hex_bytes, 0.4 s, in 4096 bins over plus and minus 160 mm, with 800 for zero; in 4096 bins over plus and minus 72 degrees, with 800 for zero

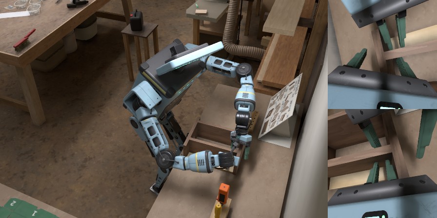R 300 1440 1138, 27 73 63, 92 1 -40, 20. L 348 1423 1147, -7 88 -47, -61 33 72, 85. Base. Camera 2312, -3 68 73, 100 5 0

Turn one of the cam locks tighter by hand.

767804767800800800D1676783C75D8008008003D3800800800
